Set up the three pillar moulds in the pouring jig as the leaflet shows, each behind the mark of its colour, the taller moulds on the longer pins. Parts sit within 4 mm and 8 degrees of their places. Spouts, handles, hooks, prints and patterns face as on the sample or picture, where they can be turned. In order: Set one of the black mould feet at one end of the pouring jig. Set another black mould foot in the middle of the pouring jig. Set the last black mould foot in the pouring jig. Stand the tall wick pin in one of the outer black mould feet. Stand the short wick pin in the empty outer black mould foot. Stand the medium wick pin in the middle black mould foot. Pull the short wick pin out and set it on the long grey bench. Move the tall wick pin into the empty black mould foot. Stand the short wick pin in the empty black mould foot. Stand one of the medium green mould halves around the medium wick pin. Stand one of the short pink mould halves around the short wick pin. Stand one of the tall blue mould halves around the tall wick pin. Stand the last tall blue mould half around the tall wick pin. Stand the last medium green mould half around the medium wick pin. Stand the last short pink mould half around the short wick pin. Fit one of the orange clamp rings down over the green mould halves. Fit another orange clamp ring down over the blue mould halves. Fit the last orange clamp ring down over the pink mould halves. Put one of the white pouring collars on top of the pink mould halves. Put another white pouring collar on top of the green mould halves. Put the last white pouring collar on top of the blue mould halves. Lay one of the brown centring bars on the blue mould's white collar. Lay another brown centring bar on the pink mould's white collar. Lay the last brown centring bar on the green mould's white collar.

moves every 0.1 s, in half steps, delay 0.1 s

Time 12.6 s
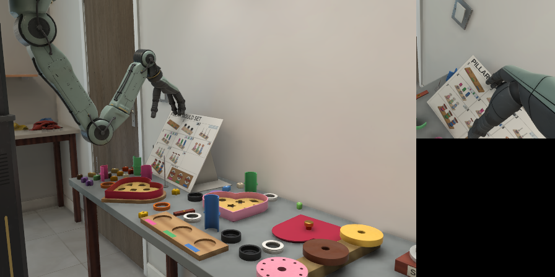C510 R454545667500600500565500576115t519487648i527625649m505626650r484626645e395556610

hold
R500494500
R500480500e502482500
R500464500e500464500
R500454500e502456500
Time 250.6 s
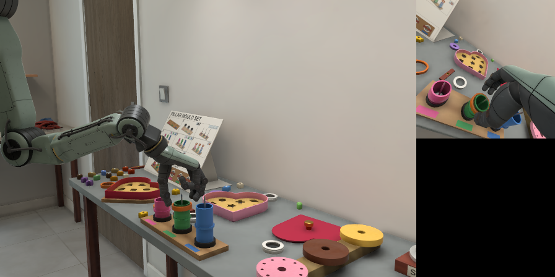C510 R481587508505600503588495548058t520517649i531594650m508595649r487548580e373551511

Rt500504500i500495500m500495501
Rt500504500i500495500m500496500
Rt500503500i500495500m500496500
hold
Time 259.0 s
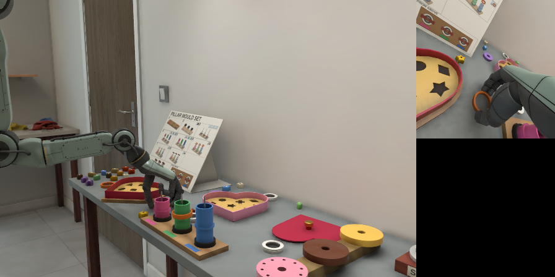C510 R460610563500600500595500533051t520521649i531591650m508591650r487549572e353552516

R508454491
R519436475
R533430460r500501498
R544432446
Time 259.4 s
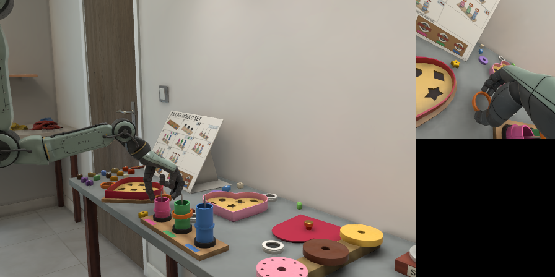C510 R462600560500600501595500533051t520521649i531591650m508591650r487550569e354552517

R552440437
R557446434
R557450432
R556452430
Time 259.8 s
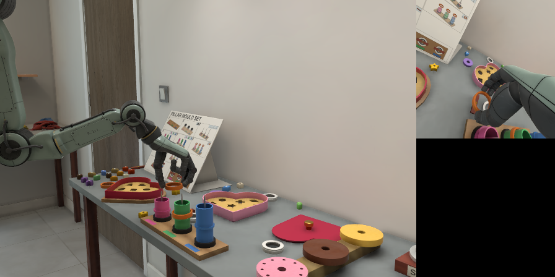C510 R473586547500600501594500533051t520521649i531591650m508591650r487551567e364552518

R554454428
R551456423
R546462420
R541468415
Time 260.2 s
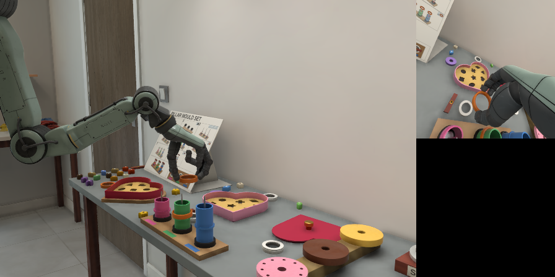C510 R486576531500600501594500533051t520521649i531591650m508591650r487551567e378550517

R535474409
R528480406
R518488404
R510496402
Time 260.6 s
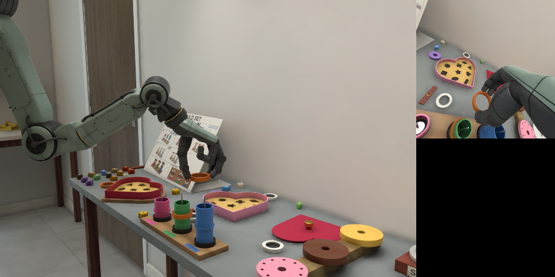C510 R494570511500600501594500533051t520521649i531591650m508591650r487551567e389546510

R506500411
R505500429
R504510450
R503528468
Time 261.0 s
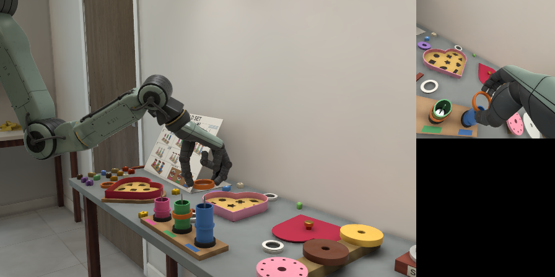C510 R496570491500600501594500533051t520521649i531591650m508591650r487551567e394544503

R502536482
R500536492
R498528498
hold
